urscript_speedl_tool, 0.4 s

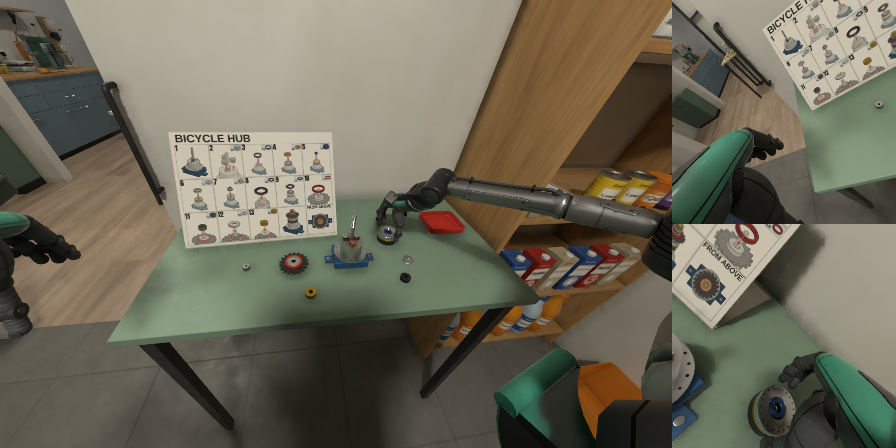R 180 409 521, 0 100 0, -35 0 94, 66, tips 15 6 125, 24 87 126, 6 88 125, -10 41 57, -22 41 52. L -354 254 179, 0 100 0, 41 0 -91, 96, tips 15 12 123, 21 -106 124, 4 -106 125, -13 -107 122, -28 -104 102. Base. Camera 448, 3 61 79, 100 -6 0

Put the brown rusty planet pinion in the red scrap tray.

speedl(in_tool([0.000, -0.001, -0.044, 0.00, 0.00, 0.00]), a=5) # right
rq_move(67) # right
set_thumb([0.000, 0.000, 0.000]) # right
set_index([0.000, 0.000, 0.000]) # right
set_middle([0.000, 0.000, 0.000]) # right
set_ring([0.000, 0.001, 0.010]) # right
set_little([0.000, -0.002, 0.016]) # right
speedl(in_tool([0.000, 0.000, 0.000, 0.00, 0.00, 0.00]), a=5) # left
rq_move(0) # left
set_thumb([0.000, 0.000, 0.000]) # left
set_index([0.000, 0.000, 0.000]) # left
set_middle([0.000, 0.000, 0.000]) # left
set_ring([0.000, 0.000, 0.000]) # left
set_little([0.000, 0.000, 0.000]) # left
set_base([0.000, 0.000, 0.000])
